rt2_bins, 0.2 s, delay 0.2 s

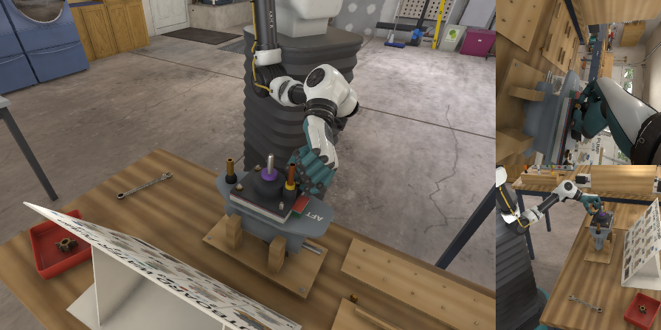R 464 -356 197, -2 -72 -70, 100 -3 0, 6, tips 17 31 106, 18 62 107, 7 43 71, -10 40 62, -21 39 56. Base. Camera 781 -631 562, -70 38 -61, 47 88 1

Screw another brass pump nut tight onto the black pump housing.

0 128 129 128 128 128 154 254 128 130 128 128 125 128 128 128 129 128 128 129 128 128 129 128 128 128
